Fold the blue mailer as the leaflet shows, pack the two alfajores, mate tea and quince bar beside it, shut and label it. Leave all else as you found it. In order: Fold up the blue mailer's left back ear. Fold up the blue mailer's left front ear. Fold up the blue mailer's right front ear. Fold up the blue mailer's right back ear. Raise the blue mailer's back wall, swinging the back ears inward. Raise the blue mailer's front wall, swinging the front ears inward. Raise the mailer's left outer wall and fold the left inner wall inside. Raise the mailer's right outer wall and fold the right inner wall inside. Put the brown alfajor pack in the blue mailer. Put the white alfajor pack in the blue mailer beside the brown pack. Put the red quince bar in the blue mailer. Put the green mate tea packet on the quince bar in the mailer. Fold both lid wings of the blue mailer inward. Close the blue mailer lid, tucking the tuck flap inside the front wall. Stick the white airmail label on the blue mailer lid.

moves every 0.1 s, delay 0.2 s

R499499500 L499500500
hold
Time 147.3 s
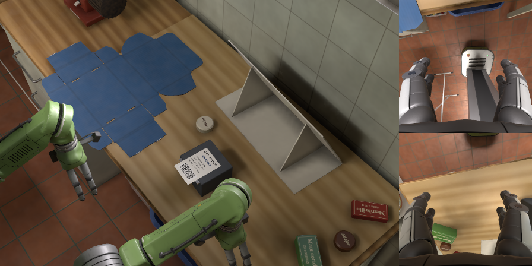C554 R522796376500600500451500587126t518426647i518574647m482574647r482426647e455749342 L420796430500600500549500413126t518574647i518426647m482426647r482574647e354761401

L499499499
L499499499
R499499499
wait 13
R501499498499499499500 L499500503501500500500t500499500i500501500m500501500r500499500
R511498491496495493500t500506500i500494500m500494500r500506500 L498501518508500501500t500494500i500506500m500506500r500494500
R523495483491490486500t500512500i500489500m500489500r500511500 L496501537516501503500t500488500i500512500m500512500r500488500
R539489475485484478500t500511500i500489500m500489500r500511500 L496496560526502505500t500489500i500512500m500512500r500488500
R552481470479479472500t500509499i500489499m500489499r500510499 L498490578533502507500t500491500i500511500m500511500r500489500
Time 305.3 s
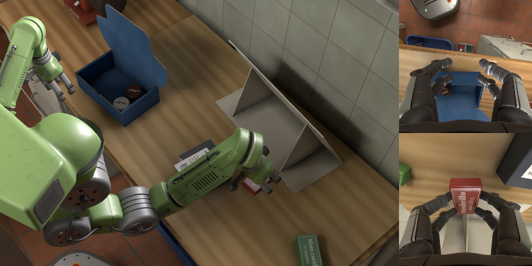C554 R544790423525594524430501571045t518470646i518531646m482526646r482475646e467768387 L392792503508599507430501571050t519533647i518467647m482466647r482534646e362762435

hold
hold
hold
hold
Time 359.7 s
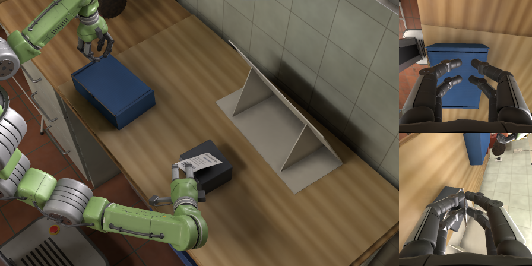C554 R493790430491542590496409542000t518493646i518506646m482507646r482494646e425769394 L421791541500600500573500568012t519515644i518487643m482488643r482513643e362752498

R508465547504499502500 Lt500507503i500490504m500490504r500509504
R508464547504499502500t500502499i500497498
R508464547504499502500
R508465548504500502500 Li500497501r500503501
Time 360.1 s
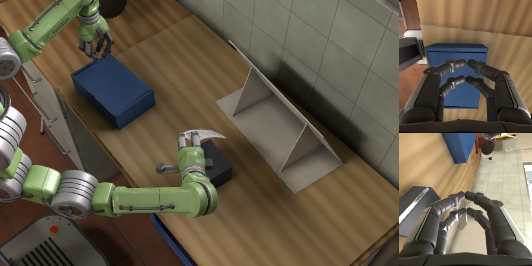C554 R497776448488538592498407538000t518493646i518506646m482507646r482494646e429767398 L421791541500600500573500568007t519514645i518490644m482490644r482511644e362752498

R509466548504500502500
R509465548504500502500
R507465548504500502500
R504467547504500502500
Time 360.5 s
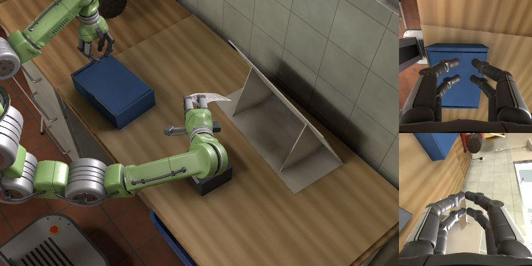C554 R501761469485533593501406533000t518493646i518506646m482508646r482494646e437762405 L421791541500600500573500568020t519518647i518482646m482483646r482517646e362752498

R495472547504500502500
R483478546504500502500
R469487543504499502500
R458495539504499502500i500496499
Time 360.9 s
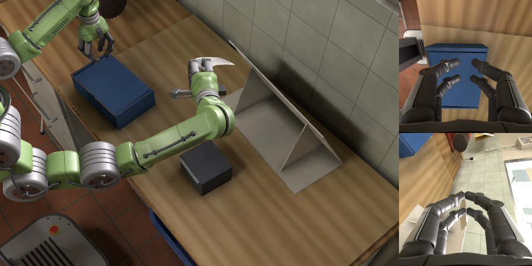C554 R503748489483527595504404528000t518493646i518506646m482508646r482494646e443757413 L421791541500600500573500568020t519518647i518482646m482483646r482518647e362752498

R453499537504500502500
R452500536504500502500
R452500536504499503500
R453501535504499503500
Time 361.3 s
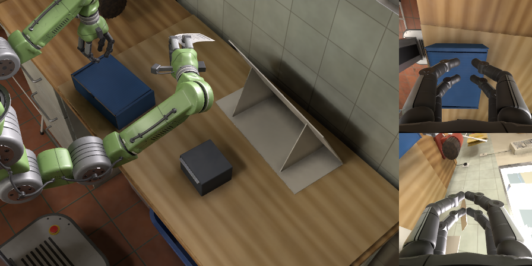C554 R487745507481521596507403523000t518493646i518506646m482508646r482494646e434762418 L421791541500600500573500568020t519518647i518482646m482483646r482518647e362752498

R452503533504499502500
R452507529504498502500
R455517514504498503500
R459528498505499503500
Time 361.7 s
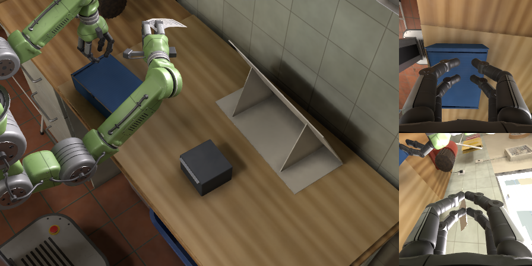C554 R467745522479515597510402518000t518493646i518506646m482508646r482494646e422767421 L421791541500600500573500568020t519518647i518482646m482483646r482518647e362752498

R462536485505499502500
R465541478504499502500
R467543475503498503500
R467544475504498503500
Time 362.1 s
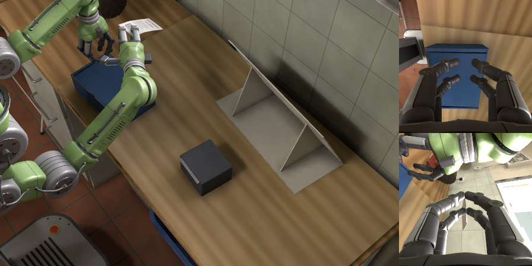C554 R449756524478509597514402512000t518493646i518506646m482508646r482494646e409775414 L421791541500600500573500568020t519518647i518482646m482483646r482518647e362752498

R467543476504498502500 L499500500
R468542476504498502500
R479527484
hold
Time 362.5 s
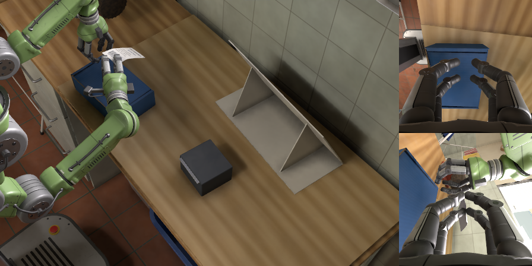C554 R435775513476503597517402507000t518493646i518506646m482508646r482494646e394781400 L421791541500600500573500568020t519518647i518482646m482483646r482518647e362752498

R499500499
hold
hold
hold
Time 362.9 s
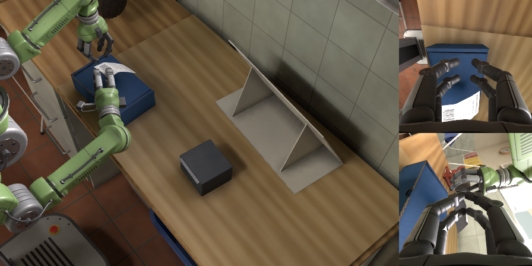C554 R430781509475501597518402505000t518493646i518506646m482508646r482494646e389782396 L421791541500600500573500568020t519518647i518482646m482483646r482518647e362752498

hold
hold
hold
hold
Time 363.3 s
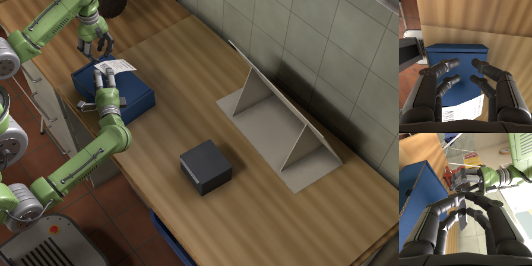C554 R430781509475501597518402505000t518493646i518506646m482508646r482494646e389782396 L421791541500600500573500568020t519518647i518482646m482483646r482518647e362752498

hold
hold
R499510498
R498520497499500501500
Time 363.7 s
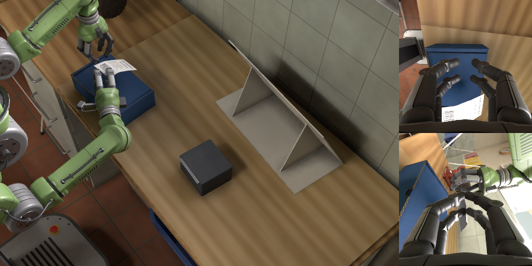C554 R430781509475501597518402505000t518493646i518506646m482508646r482494646e389782396 L421791541500600500573500568020t519518647i518482646m482483646r482518647e362752498

R496521496496500504500
R495516496493500508500
R494512495490500511500
R495508495487500514500
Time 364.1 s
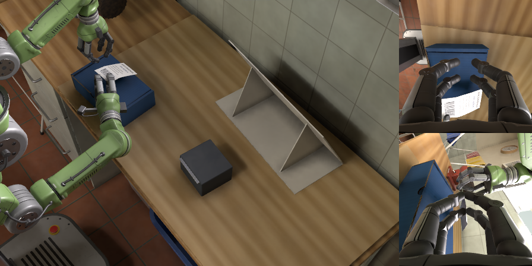C554 R429788509475502597521403508000t518493646i518506646m482508646r482494646e389783395 L421791541500600500573500568020t519518647i518482646m482483646r482518647e362752498

R497505497486501515500
R498503499485501515500 L501500498
R499503500485500515500 L508502490
R501503501486500515500e505498505 L516505482e506497493
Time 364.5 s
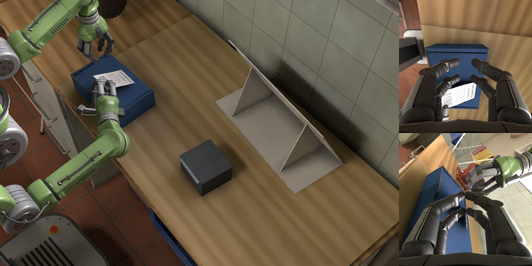C554 R428792507474514595539411524000t518493646i518506646m482508646r482494646e388781395 L421791541500600500573500568020t519518647i518482646m482483646r482518647e362752498

R503503501486500516500 L519506478
R504501502486500516500 L520506477
R504501503486500515500 L520507477
R503500503486500514500 L518506479
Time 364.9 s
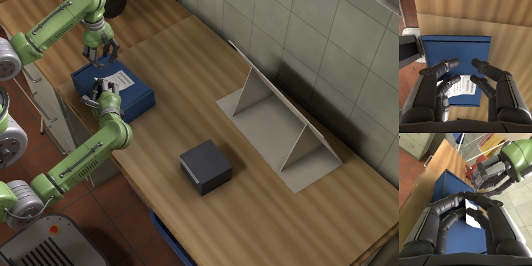C554 R428794508469527591558429541000t518493646i518506646m482507646r482494646e391779398 L427793535500600500573500568020t519518647i518482646m482483646r482518647e364751496

R502500502491500509500 L511503487
R500499500
hold
Re501494501 L498499499
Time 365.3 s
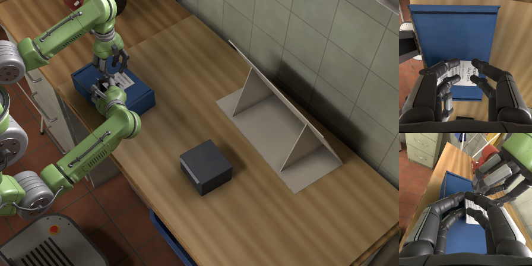C554 R430795509463537585569450552000t518493646i518506646m482507646r482494646e397777403 L434796527500600500573500568020t519518647i518482646m482483646r482518647e368752493

hold
hold
hold
L502506497
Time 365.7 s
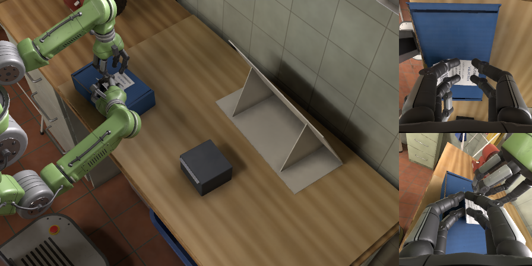C554 R429795509463537585569450552000t518493646i518506646m482507646r482494646e397776403 L434796527500600500573500568020t519518647i518482646m482483646r482518647e368752493

L504512494501500500500
L503514495
L500512498
L499507500
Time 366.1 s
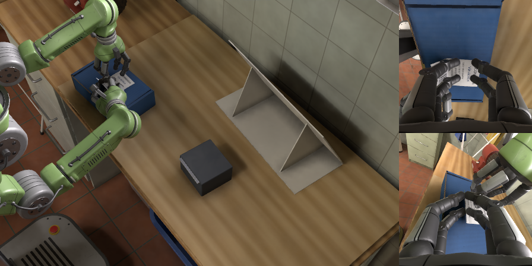C554 R429795509463537585569450552000t518493646i518506646m482507646r482494646e396776403 L435798526500600500573500568020t519518647i518482646m482483646r482518647e368754493

hold
Lm500500501
hold
hold
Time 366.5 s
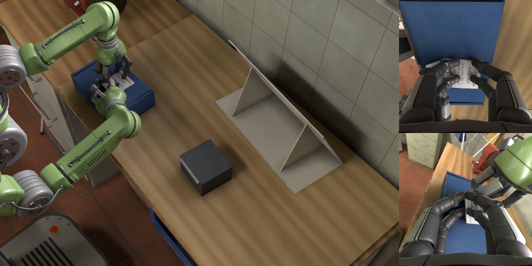C554 R429795509463537585569450552000t518492646i518505646m482507646r482494646e397776403 L436801526501600501573499568020t519518646i518482646m482482646r482517646e368755493

Rt500498500i500502499m500501499r500499500
Rt500490500i500511500m500509500r500490500 Lr500502500
Rt500486501i500517501m500515501r500484501 Lr500502501
Rt500488500i500517501m500514501r500484500
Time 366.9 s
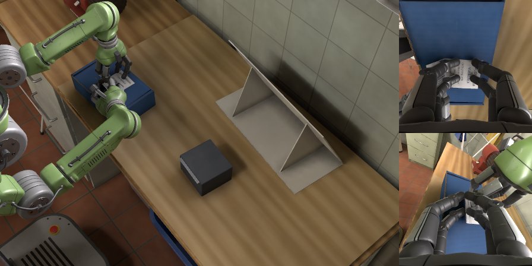C554 R429795509463537585569450552000t518492646i518506646m482508646r482494646e397776403 L436801526501600501573499568020t519518646i518482646m482482646r482517646e368755493

Rt500493500i500518502r500486500 Lt499500501
Ri500518503r500488500 Lm500499502
Ri500519503r500489500
Ri500519504
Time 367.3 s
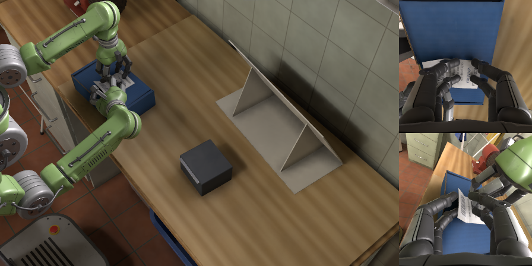C554 R430795509463537585569450552021t518478646i518514644m482522647r482480646e396776403 L436801526500600500573500568019t518517646i518482646m482484646r482517646e368755493

Ri500520504r500491501 Lm500497501r500502501
Ri500521504 Lt500501500r500501500
R502497494i500522505 Lt501501500m500496500
R505496489i500523505
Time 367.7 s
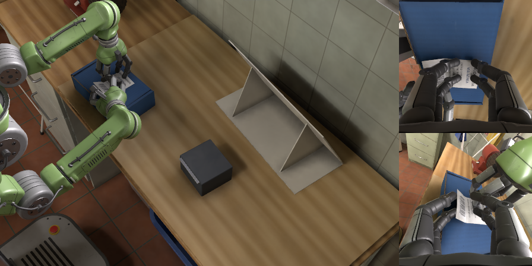C554 R429795508463537585569450552024t518477646i518517644m482523647r482478646e396776402 L436800526500600499573500568019t518517647i518482646m482484647r482518647e368754493

R506496485i500521504r500494501 Lt501502500
R507496485499499500500r500498500 Lm500496501
R516491486499494500500i500501500r500503500
R526487488499489500500i500488499r500506499 Lt500502500
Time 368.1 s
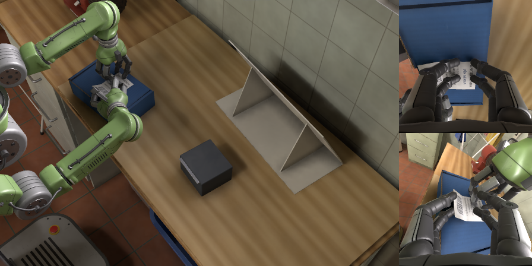C554 R431794505463536585569450552041t518477646i518534648m482523647r482471647e396776402 L436801526500600499573500568019t519517646i518482646m482482646r482518647e368755493

R531487488499487500500i500485498r500506499
R532487486500488500500i500488498 L499503499m500496502
R533488482500491500500 L497498498i500501500m500498501r500499500
R533489479500494500500 L494492495t500495499i500508498m500506499r500493498
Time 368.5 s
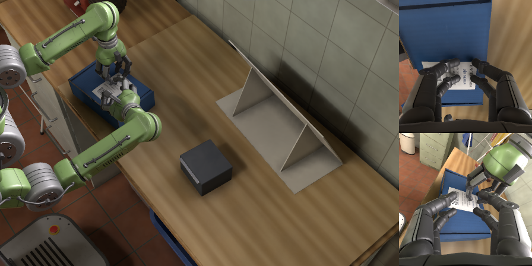C554 R441789499452537580562450561037t518477646i518530648m482523647r482475647e406773408 L436801526501600500573499568021t519519646i518482646m482482646r482518646e368755493

R533490478499495500500r500501500 L489491491t500490497i500514495m500514495r500486495
R530491479499495500500i500499500 L485493487t500499500i500498500m500501500r500501500
R518494486500497499500 L483497485m500495501r500506502
L483500485i500491503m500492503
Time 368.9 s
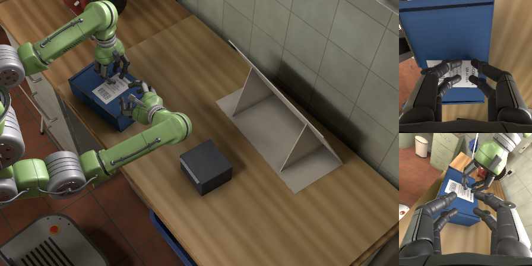C554 R455785490444536574555450567031t518477646i518524646m482523647r482476646e420768413 L434799524500600501573499568011t519515645i518488645m482487645r482512645e366754491

L488507491
L495513497
L499511500
L500502501
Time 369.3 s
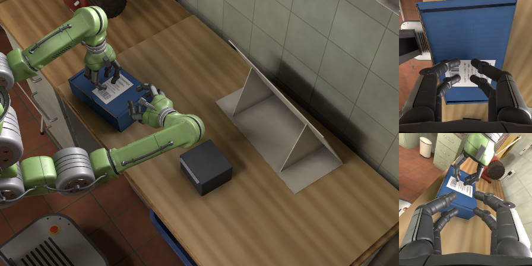C554 R460783487442537573553450568030t518477646i518523646m482523647r482477646e425766413 L428800518500600501573499568019t519517646i518482647m482482647r482518647e360757487

L497490502t500501501
L492479506500500499500
L482476517503500496500
L471481527506500494500
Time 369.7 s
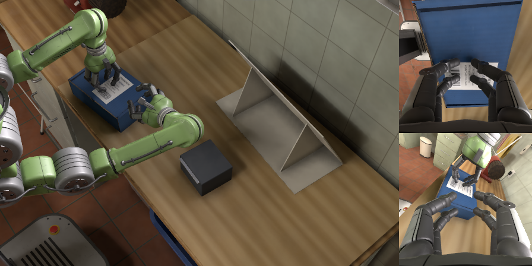C554 R460784487442537573553450568030t518477646i518523646m482523647r482477646e425766413 L428800519500600501573500568019t519517646i518482647m482482647r482517646e360756487

L464485533507500493500
L462487535507500493500
R499499500 L462488537507500493500
Re501499501 L463489537507500493500e481516501
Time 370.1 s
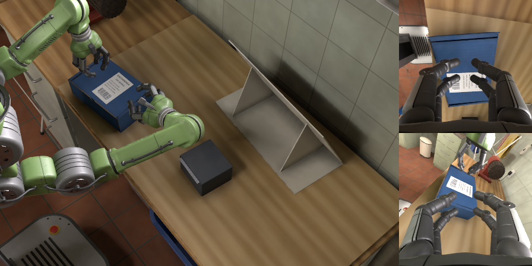C554 R460784487442537573553450568030t518477646i518523646m482523647r482477646e425766413 L416791531510599509573487568020t519518647i518482647m482482647r482518647e348758487

L463488537508500493500
L466488534507500493500
L478492521505500496500
hold
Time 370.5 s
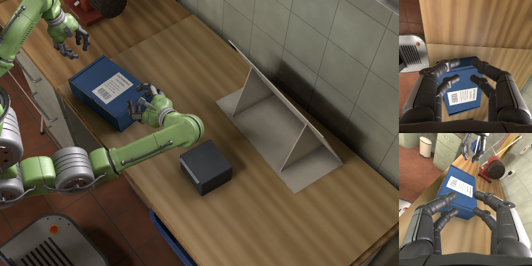C554 R460784487442537573553450568030t518477646i518523646m482523647r482477646e425765413 L402786546519597518571474566020t519518647i518482647m482482647r482518647e342763487

hold
hold
L499500499
hold
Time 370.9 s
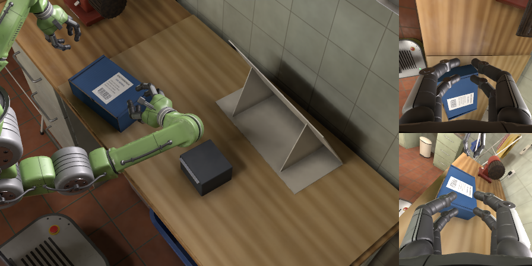C554 R460783487442537573553450568030t518477646i518523646m482523647r482477646e425765413 L397784551523595522570468564020t519518647i518482647m482482647r482518647e340765488

R499495500t500494500i500506500m500506500r500494500 L499495499t500505500i500495500m500495500r500505500
R499487500t500488500i500512500m500512500r500488500 L499487499t500511500i500489500m500490500r500511500
R499481499t500484500i500516500m500516500r500484500 L499481499t500515500i500485500m500485500r500516500
R499479499t500486500i500515500m500515500r500485500 L499479500t500517500i500482500m500482500r500518500
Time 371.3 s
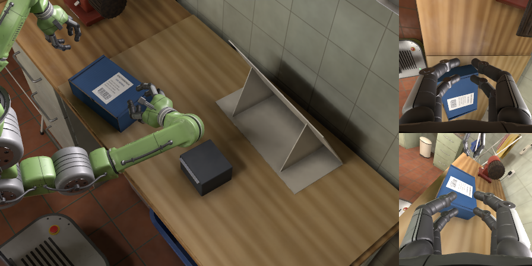C554 R460783487442537573553450568032t518476646i518524646m482524647r482476646e425765413 L397784551523595522570469564022t519519647i518481647m482481647r482519647e340764488

R499483499t500491500 L499483500t500515500i500484500m500484500r500516500
hold
L499498499
hold
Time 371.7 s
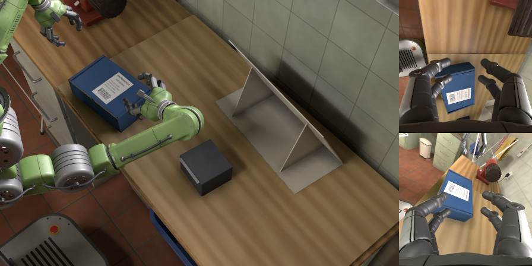C554 R460775487442537573553450568066t518459646i518541647m482541647r482459647e425762413 L397776551523595522570469564059t519538647i518463647m482463647r482537647e341759489

hold
hold
hold
hold
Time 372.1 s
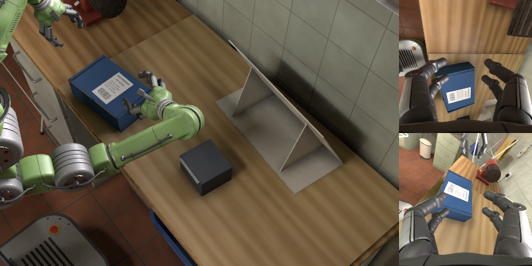C554 R460775487442537573553450568069t518457646i518542646m482542647r482458646e425762413 L397776551523595522570469564069t519543647i518457647m482458647r482543647e341759489

hold
hold
hold
hold
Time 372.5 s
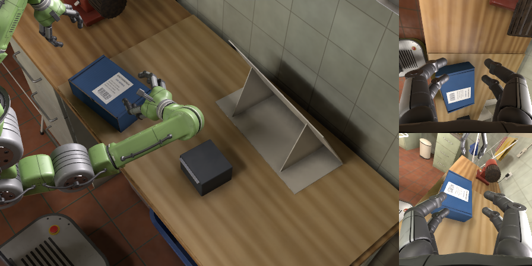C554 R460775487442537573553450568069t518457646i518542646m482542647r482458646e425762413 L397776551523595522570469564069t519543647i518457647m482458647r482543647e341759489

done
